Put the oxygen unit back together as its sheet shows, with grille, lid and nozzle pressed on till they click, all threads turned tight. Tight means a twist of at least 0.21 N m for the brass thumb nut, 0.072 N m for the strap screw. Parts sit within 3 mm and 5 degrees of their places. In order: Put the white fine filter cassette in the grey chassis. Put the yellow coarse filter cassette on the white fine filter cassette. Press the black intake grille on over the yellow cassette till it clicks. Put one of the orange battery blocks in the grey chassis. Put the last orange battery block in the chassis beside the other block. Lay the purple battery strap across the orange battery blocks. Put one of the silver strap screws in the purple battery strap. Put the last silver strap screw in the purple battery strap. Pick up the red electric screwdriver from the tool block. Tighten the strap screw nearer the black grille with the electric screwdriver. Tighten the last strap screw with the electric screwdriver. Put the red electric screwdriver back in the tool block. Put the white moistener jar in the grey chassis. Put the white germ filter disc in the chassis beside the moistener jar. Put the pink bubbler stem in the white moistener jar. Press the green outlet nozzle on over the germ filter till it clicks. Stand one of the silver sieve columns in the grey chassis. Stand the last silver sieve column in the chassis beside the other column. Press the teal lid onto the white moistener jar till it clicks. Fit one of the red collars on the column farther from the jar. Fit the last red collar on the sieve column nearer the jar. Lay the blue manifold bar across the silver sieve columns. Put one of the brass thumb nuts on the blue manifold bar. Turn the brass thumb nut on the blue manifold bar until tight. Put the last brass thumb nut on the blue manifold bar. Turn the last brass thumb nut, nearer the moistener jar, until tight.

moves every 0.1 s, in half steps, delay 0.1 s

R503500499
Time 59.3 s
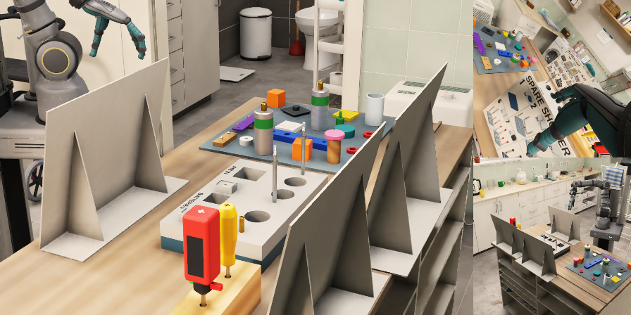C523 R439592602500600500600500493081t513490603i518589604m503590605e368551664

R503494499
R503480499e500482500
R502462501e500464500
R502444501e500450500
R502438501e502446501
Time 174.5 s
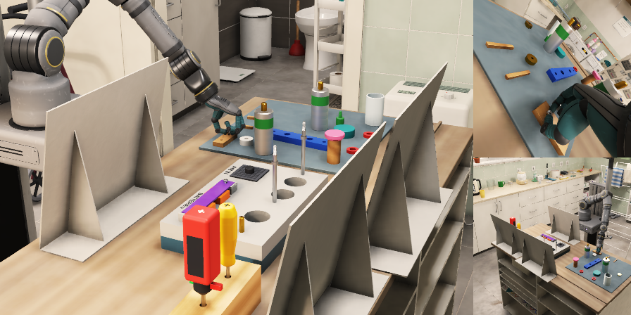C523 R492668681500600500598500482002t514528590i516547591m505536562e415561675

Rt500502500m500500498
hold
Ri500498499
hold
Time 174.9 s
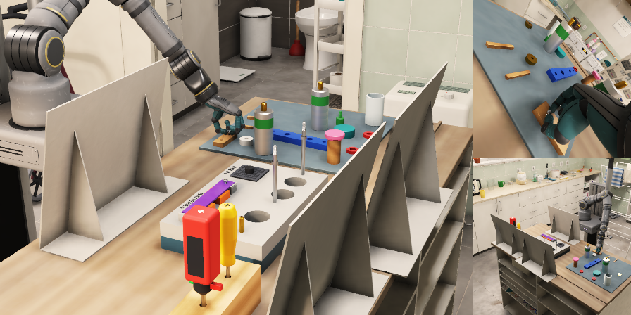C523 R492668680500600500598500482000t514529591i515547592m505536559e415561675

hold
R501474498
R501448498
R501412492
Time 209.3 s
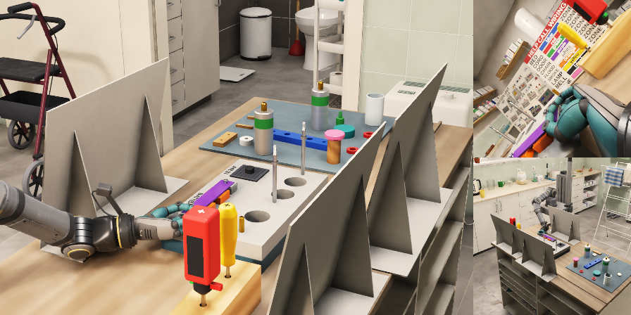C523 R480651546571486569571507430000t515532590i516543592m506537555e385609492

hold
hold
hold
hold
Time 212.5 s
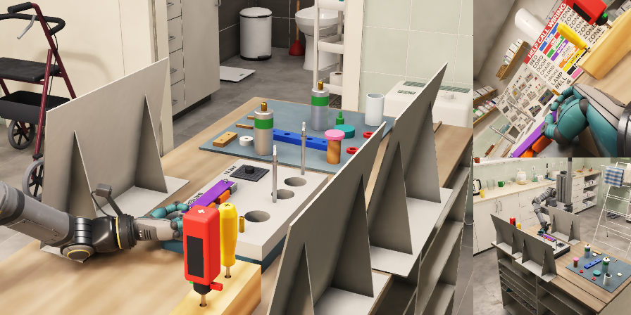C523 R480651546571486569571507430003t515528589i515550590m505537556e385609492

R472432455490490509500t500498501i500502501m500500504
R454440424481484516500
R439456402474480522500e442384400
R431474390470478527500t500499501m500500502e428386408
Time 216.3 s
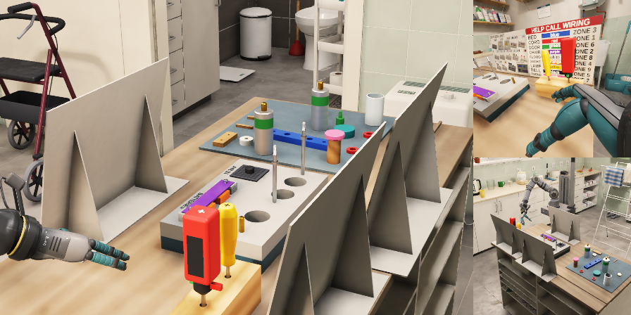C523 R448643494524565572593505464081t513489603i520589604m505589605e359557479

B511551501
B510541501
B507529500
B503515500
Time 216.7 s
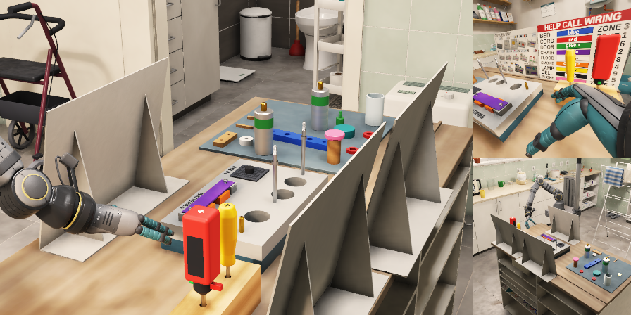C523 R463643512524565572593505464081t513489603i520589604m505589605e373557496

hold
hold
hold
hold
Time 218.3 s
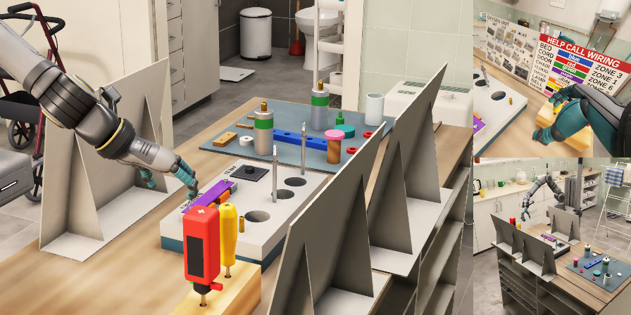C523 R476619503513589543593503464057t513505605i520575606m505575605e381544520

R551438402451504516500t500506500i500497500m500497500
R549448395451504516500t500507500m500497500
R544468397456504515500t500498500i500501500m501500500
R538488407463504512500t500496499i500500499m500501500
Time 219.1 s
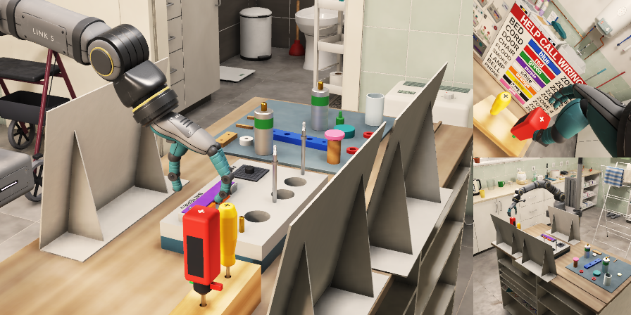C523 R489608475500600502592501460056t513505604i520574605m505574605e397556522

hold
hold
hold
hold
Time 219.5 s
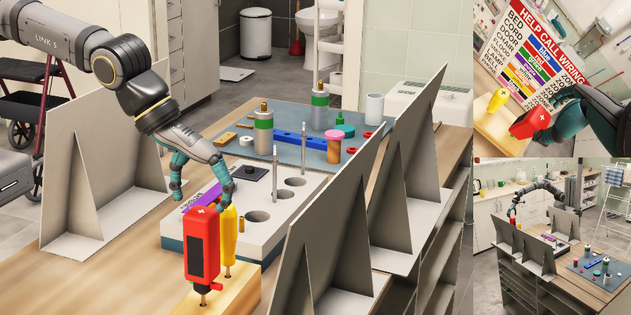C523 R490611474500600500592500460057t513505604i520574605m505574605e398556522

hold
R501516498
R501532498497500501500
R500546500
R500552500
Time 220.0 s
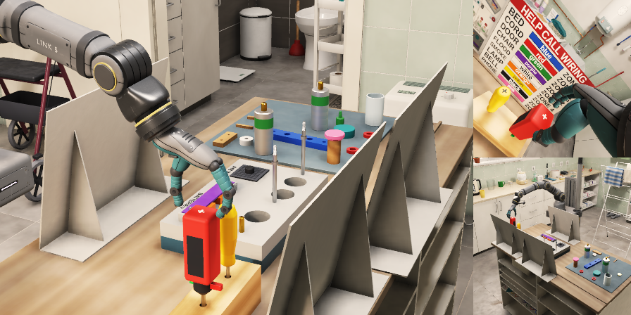C523 R490614474500600500592500460057t513505604i520574605m505574605e398557521

R500552500
R500548500
R498534499
hold
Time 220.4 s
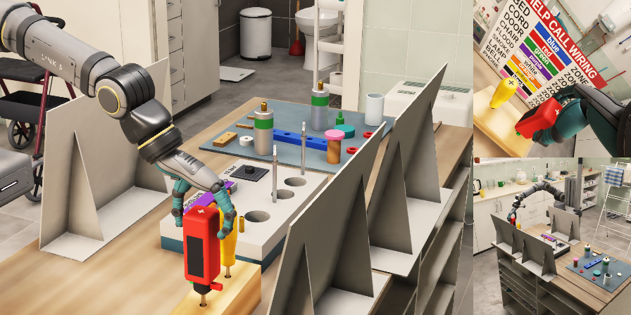C523 R490622474499600499592500460057t513505604i520574605m505574605e399558521

hold
Rt500504500i500498500m500497500
Rt500506500i500496500m500495500
Ri500496500m500495500
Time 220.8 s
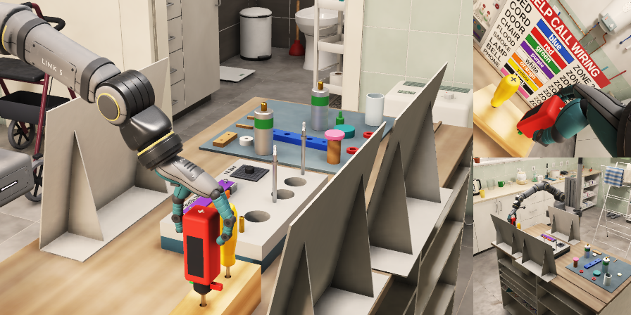C523 R490623474499600499591500460054t513506604i520573605m505572605e399559521

Rt500505500i500496500m500495500
Rt500505500i500495500m500495500
Rm500495500
Rt500504500i500495500m500495500
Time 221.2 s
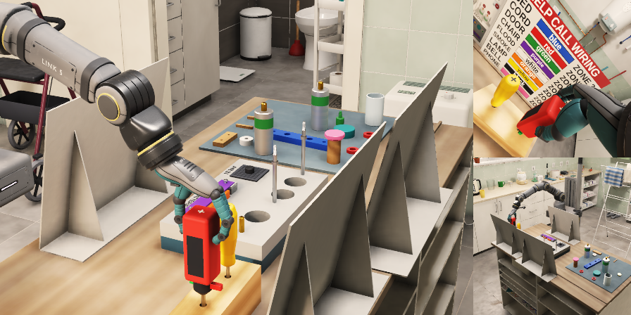C523 R490623474499600499591500460042t513512604i520567606m505566605e399559521

Rt500499500i500495500m501500500
Ri500495500m500501500
Rt500507499i500497499m500497499
Rt501521496i499492498m499490497
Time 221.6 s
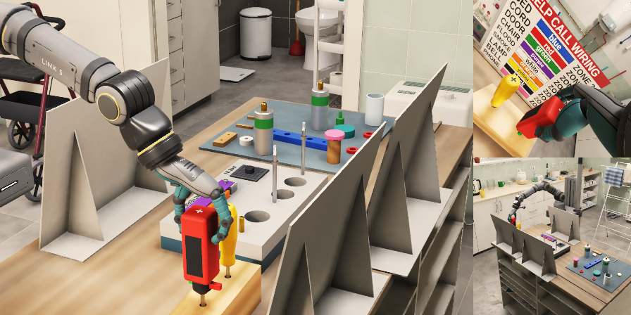C523 R490623474499600499591500460041t513511604i520563606m506565605e399559521

Rt502533491i499487497m499484496
Rt503534489i498484496m499484495
Rt503534489i498483496m500483495
Ri498482496m500483494
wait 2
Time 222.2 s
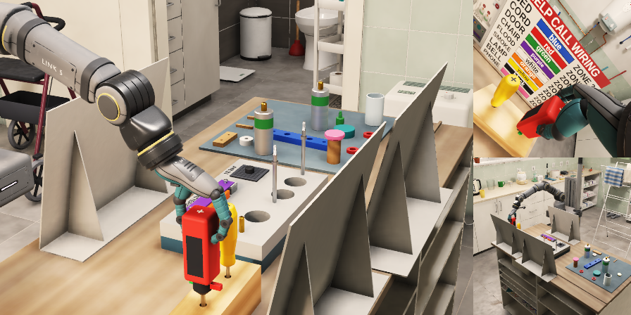C523 R490624474499600499591500460036t513515604i519563605m506563605e399559521

hold
R501478498
R501456498
R501430498
R498414499
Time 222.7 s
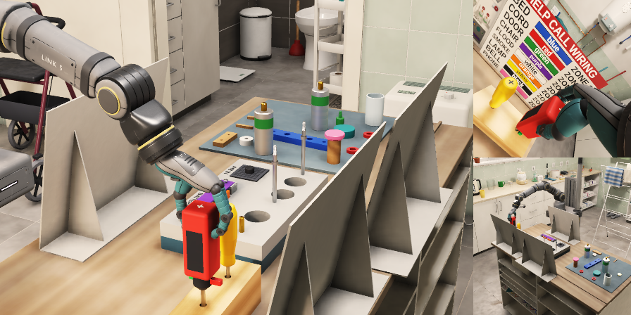C523 R490620474499600499592501460036t513514605i519563605m506563605e399558521

R499400504
R497392514500498500500
R495398547500494500500
R493412585500488500500
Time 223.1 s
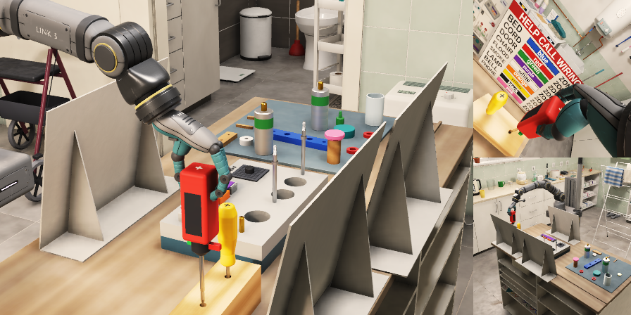C523 R490605475499600499592500460036t513514605i519563605m506563605e397556522

R492436617500484500500
R491454634500482500500
R492470643500484500500
R493478645500484500500
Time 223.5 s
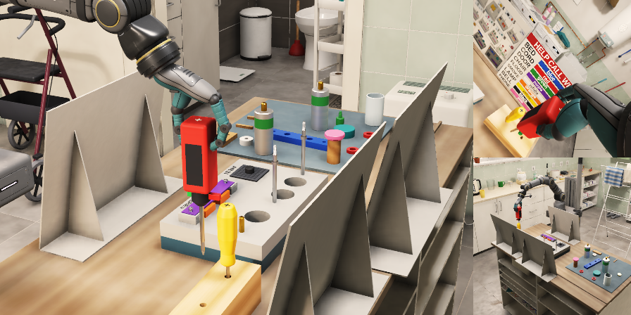C523 R489595493500600499595500468036t513514605i519563605m506563605e392547530

R495484646502484501500
R497488647502486501500
R499490647502488501500
R502492646500488500500
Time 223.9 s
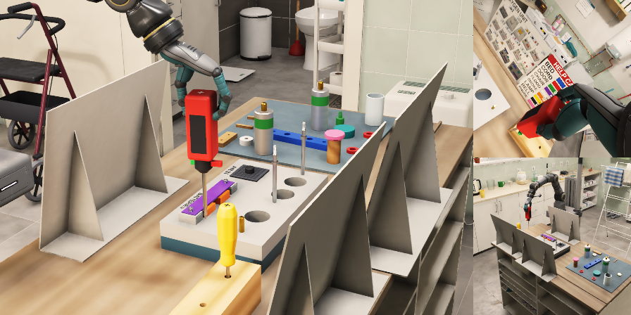C523 R488592517500600499597500476036t513514605i519563605m506563605e387541539

R503494647500490500500
R506496646500490500500
R508498647502492501500
R510500645
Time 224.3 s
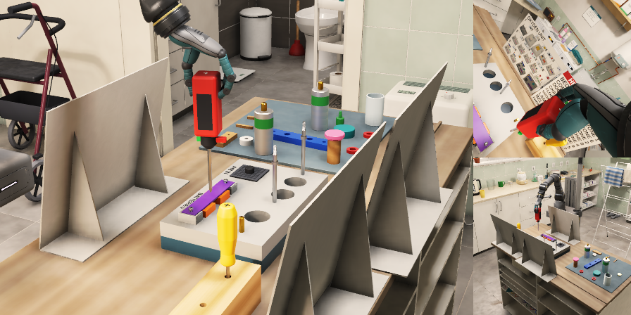C523 R489592542500600499598500482036t513514605i519563605m506563605e385539546

R515502645
R518506642
R520514628503502499500
R519522606
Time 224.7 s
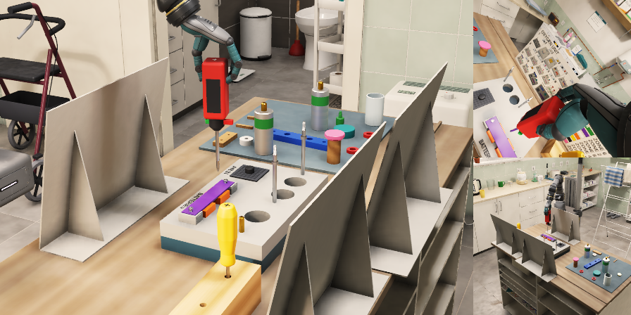C523 R492593565499600499599501483036t513514605i519563605m506563605e388542553

R514528570501504498500
R508532535
R502526511
R499518502
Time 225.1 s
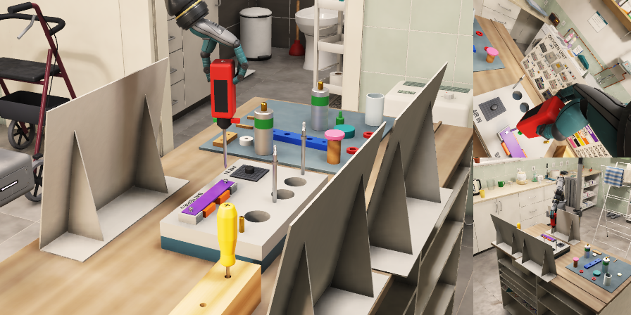C523 R494598577500600500598500481036t513514605i519563605m506563605e392546559

R501508498
hold
hold
R499498497t504534488i499483496
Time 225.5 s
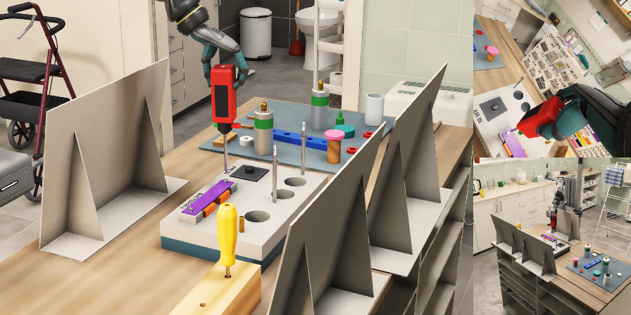C523 R494600577500600500598500481036t513514605i519563605m506563605e392546560

hold
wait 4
R497500497
R495506496
R495510496
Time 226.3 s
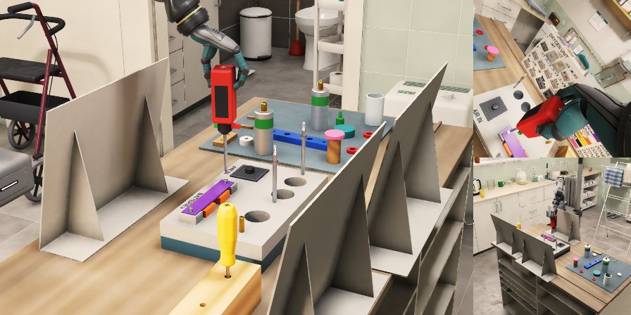C523 R494600577500600500598500481036t513515604i520563605m506563605e392546560

R496512499
R498508499
hold
R499500497
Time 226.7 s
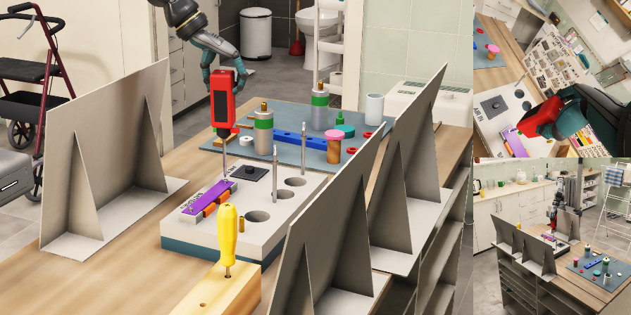C523 R494603577500600500598500481036t513515604i520563605m506563605e392546560

hold
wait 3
R500496500
hold
hold
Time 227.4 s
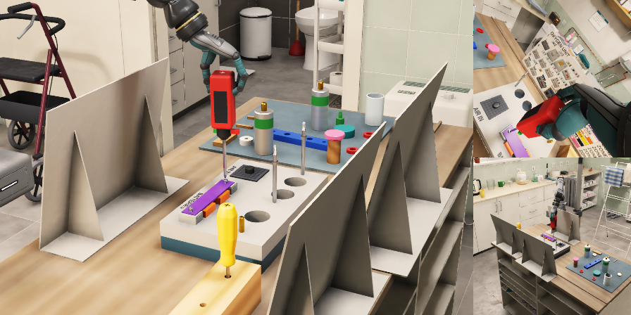C523 R494603577500600500598500481036t513515604i520563605m506563605e392546560

hold
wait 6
R499500497
R499502497
R499506497
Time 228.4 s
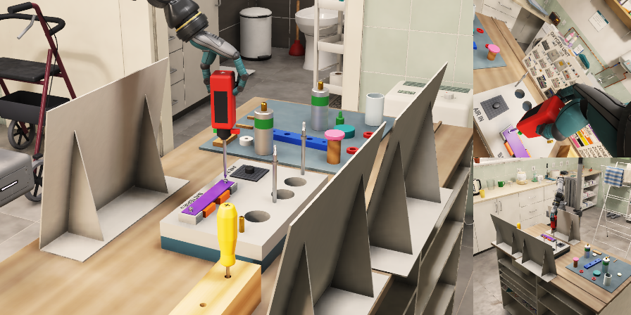C523 R494603577500600500598500481036t513515604i520563605m506563605e392546560

R499506497
hold
hold
hold
R499504497
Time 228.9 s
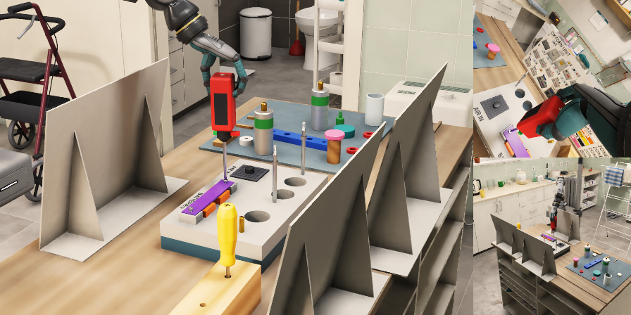C523 R494604577500600500598500481036t513515604i520563605m506563605e392546560

R499506497
R499508497
hold
hold
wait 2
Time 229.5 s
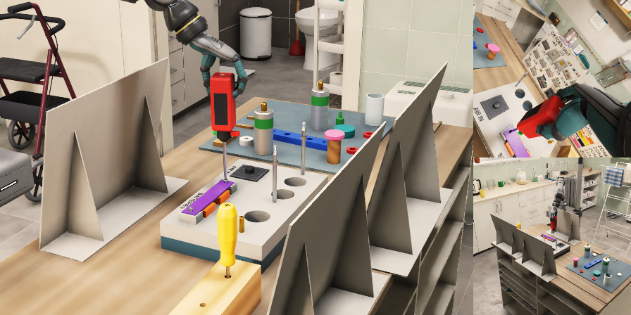C523 R494604577501600500598499481036t513515604i520563605m506563605e392546560

hold
hold
R499508497
hold
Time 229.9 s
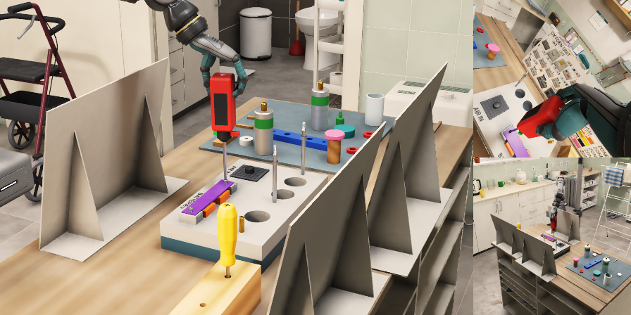C523 R494604577501600500598499481036t513515604i520563605m506563605e392546560

hold
Rt505534488
hold
hold
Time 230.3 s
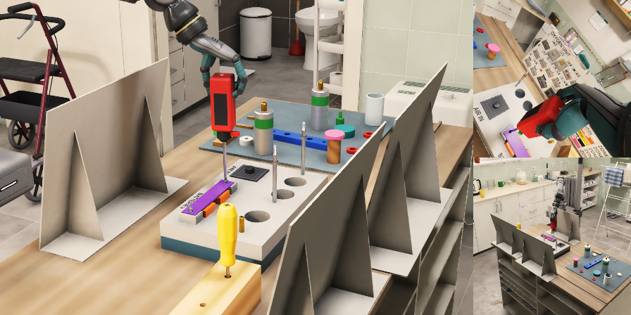C523 R494604577501600500598499481036t514515604i520563605m506563605e392546560

hold
hold
hold
hold
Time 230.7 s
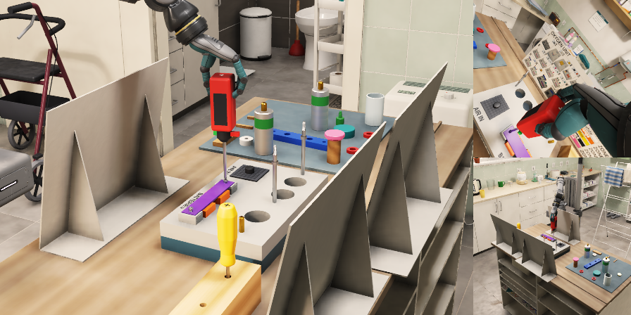C523 R494604577500600500598499481036t515515605i520563605m506563605e392546560

hold
hold
R499508497t502534488m499484495
hold
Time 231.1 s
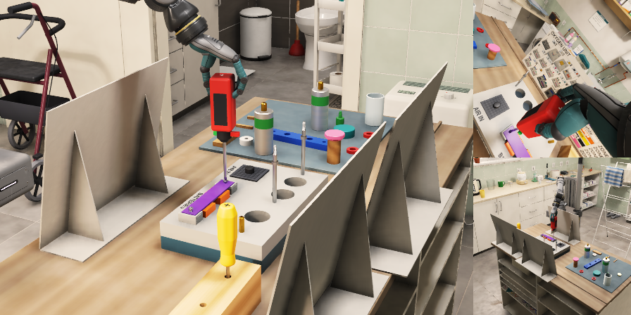C523 R494605577500600500598500481036t515515605i520563605m506563605e392546560

hold
hold
hold
hold
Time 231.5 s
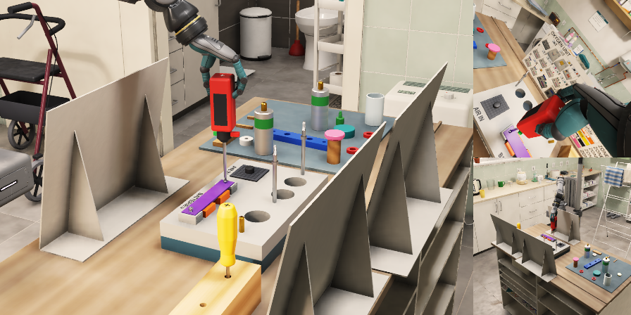C523 R494605577501600500598499481036t515515605i520563605m506563605e392546560

hold
hold
hold
hold
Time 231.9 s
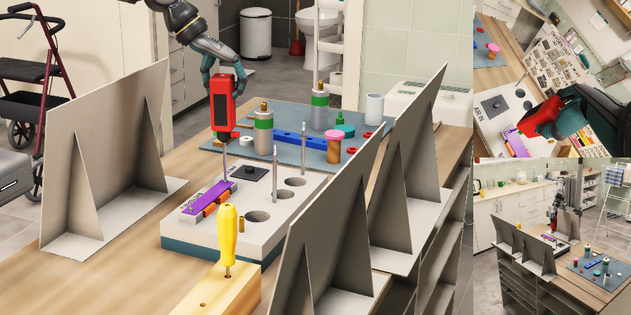C523 R494605577501600500598499481036t515515605i520563605m506563605e392546560

Rt501534488
hold
hold
hold
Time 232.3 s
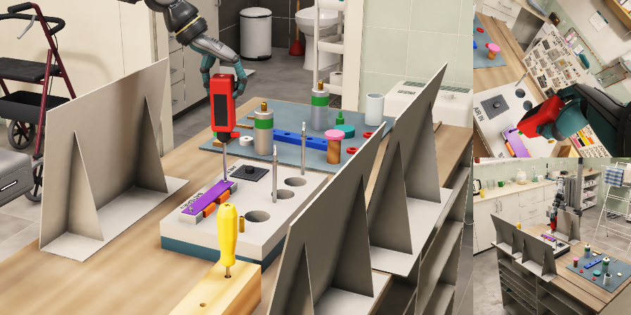C523 R494605577501600500598499481036t513515604i520563605m506563605e392546560

hold
hold
hold
hold
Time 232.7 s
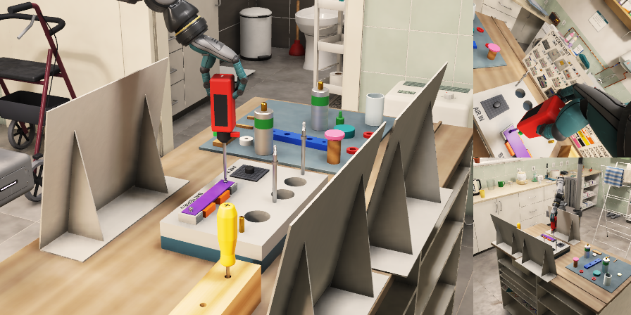C523 R494605577501600500598499481036t513515604i520563605m506563605e392546560

hold
hold
hold
hold
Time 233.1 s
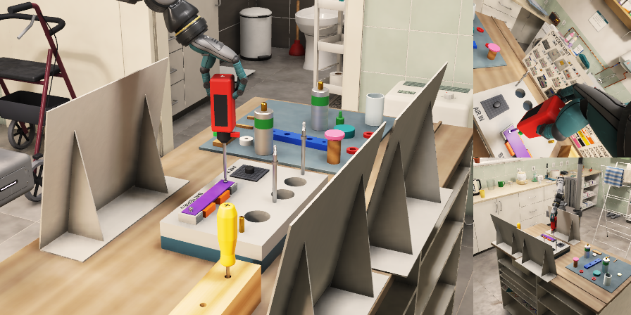C523 R494605577500600500598499481036t513515604i520563605m506563605e392546560

hold
hold
hold
hold
